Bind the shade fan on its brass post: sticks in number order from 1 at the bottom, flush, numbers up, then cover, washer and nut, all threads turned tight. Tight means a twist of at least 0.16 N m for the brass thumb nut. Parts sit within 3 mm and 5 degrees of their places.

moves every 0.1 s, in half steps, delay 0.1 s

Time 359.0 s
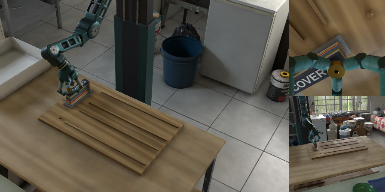C540 R414810625500600500401500515023t500480635i517510634m483510635e435751680

R501500502500596500500
R501500502500620500500
R501500502499624503500
R503500501499624503500
R503500501498624501500
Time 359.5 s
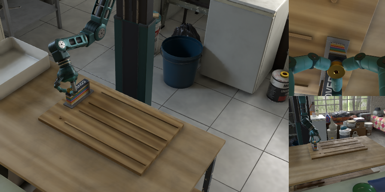C540 R414810625500600500456500590022t500480635i517510635m483510635e445762693

R502500499500626500500
R502500499500618500500t500503498i497498498m503498498
R502500499499576503500t500501499i499499499m501499499
R502500499499522503500t500499500i501500500m499500500
R500500500501456502500t500499500i501501500
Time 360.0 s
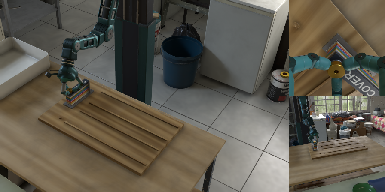C540 R415810625500600499531501595024t500479636i517510635m483510635e452766698

R498502501503406501500t500498500i502501500m498501500
R498502501502380499500
R498500501499374498500
R497498499499376498500
R497498499499376498500t500499500
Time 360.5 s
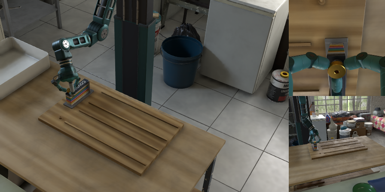C540 R414810625499600500439500579028t500477636i519511635m481511635e443760692

R499498498501376497500i501501501m499501501
R499498498501382497500t500503501i499499501m501499501
R500498500499422498500t500501500i500500501m500500501
R500500500500468500500t500503499i497498498m503498498
Rt500499500i499500500m501500500
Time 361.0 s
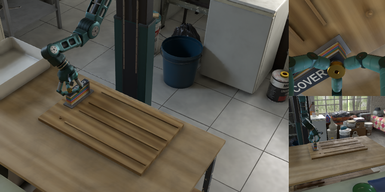C540 R414810625500600499401500513026t500479636i519511636m481511636e435751681

Rt500502499i498499499m502499499
Rt500503498i496498498m504498498
Rt500502499i498499499m502499499
Rt500502500i498499499m502499499
Ri497498499m503499499
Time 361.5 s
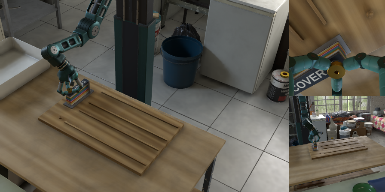C540 R414810625500600500401500513024t500479636i517510635m483510635e435751680

R500500500500526500500t500503499m503498498
R500500500500572500500i496498498m504498498
R501500502500610500500
R501500502500624500500t500503498i496498498
R503500501498626501500t500504498m505497498
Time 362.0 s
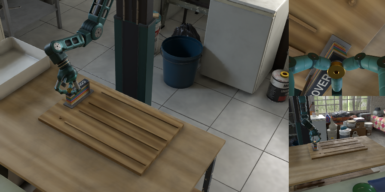C540 R414810625500600501429500570023t500480636i517510635m483510635e441759689

R503500501498626501500i495497497m506497497
R503500501499626503500
R504500501501626502500t500504498i494497497
R504500499499598503500t500502499i497498499m503498499
R501500497499552503500t500501500i500500501m499500500
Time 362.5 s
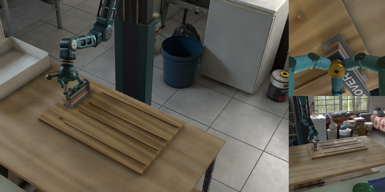C540 R415810625500600500525500597022t500480636i517510636m484509635e452766698

R499500498501490502500t500499500i501500500m499501500
R498502501502430499500t500498500i501501499m498501500
R498502501502390499500t500497500i501501499m498501500
R498500501500376500500
R497500499499374498500
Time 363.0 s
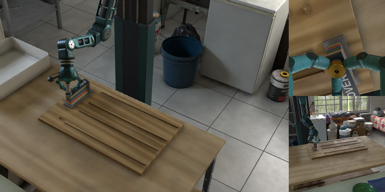C540 R414810625499600501469499595028t500477636i519511636m481511636e447763695

R497500499499374498500m499501500
R497498499499374498500i501501500
R497498499499374498500
R499498498501402497500i501501501
R500498500501450497500m499500501
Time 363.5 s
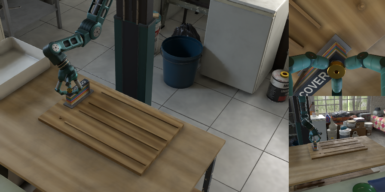C540 R414810625500600499402500520030t500476636i520512636m480511636e436752682

hold
R501500502500498500500
hold
R500500500
Rt500506500i495497500m505497500
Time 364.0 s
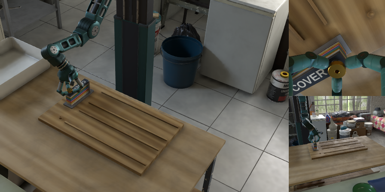C540 R414810625501600500401501513031t500476636i521512636m480512637e435751680

Rt500511500i490495500m509495500
Rt500503499i496498498m504497498
Rt500505495i492495493m509495492
Rt500510491i486492487m515492487
Rt500511492i485492488m515491488
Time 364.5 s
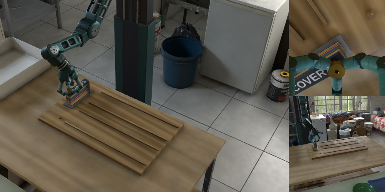C540 R414810625501600500401501513021t500481635i516509635m484509635e435751680

Ri487492490m514492489
Rm513492490
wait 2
R500500500501534502500
R500500500501566502500
R500500500500582500500
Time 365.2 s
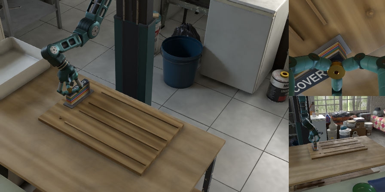C540 R414811625500600500404500528021t500481635i516509635m484509635e437754684

R500500500498584501500
R500500500498586501500
R500500500500580500500
R499498498500552500500
R500500500
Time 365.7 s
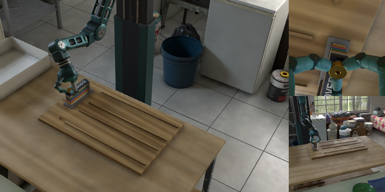C540 R414810625500600500444500583021t500482634i517510635m484509635e443761692

hold
hold
hold
hold
R501500502500534500500
R501500502500566500500
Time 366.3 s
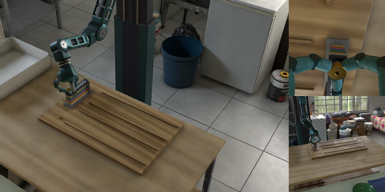C540 R414811624500600500449500586020t500483634i516509635m483510635e444762693

R503500503500582500500
R505500502500584500500
R502500499499586503500
R501500497499580503500
R500500500501552502500m511493493
